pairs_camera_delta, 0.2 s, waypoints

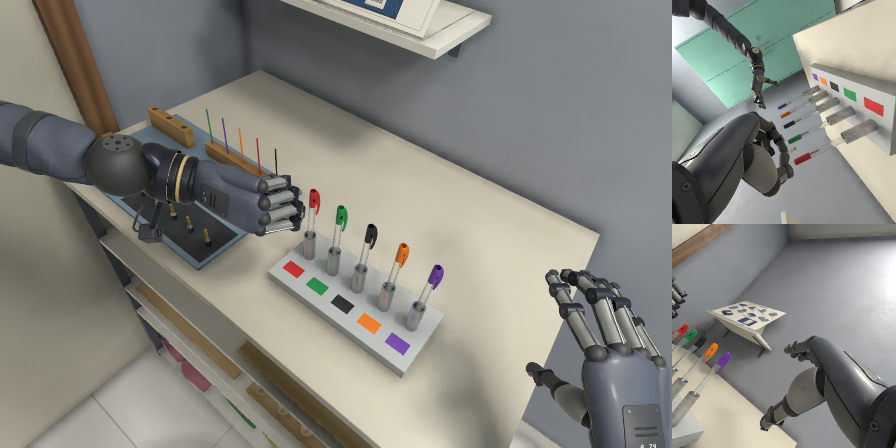R 228 112 432, -10 -37 92, 4 -93 -37, 96, tips 15 -12 123, 21 106 124, 4 106 125, -13 107 122, -28 104 102. L -49 -35 550, 76 -21 61, -59 -61 52, 0, tips 18 -38 107, 19 -52 109, 6 -43 69, -9 -40 62, -21 -40 56. Base. Camera 553, 8 -68 -72

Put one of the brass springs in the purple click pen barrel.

R: position x=+0 y=+0 z=+0 thumb thumb_x=+0 thumb_y=+0 thumb_z=+0 index index_x=+0 index_y=+0 index_z=+0 ring ring_x=+0 ring_y=+0 ring_z=+0 little little_x=+0 little_y=+0 little_z=+0 | L: position x=+47 y=+12 z=-22 rotation rx=+0.7 ry=+2.0 rz=+0.0 thumb thumb_x=+1 thumb_y=-2 thumb_z=-1 index index_x=+0 index_y=+2 index_z=-1 middle middle_x=+0 middle_y=+0 middle_z=+0 ring ring_x=+0 ring_y=+0 ring_z=+1 little little_x=+0 little_y=+0 little_z=+0 | base forward=+0 left=+0 turn_left=+0.0
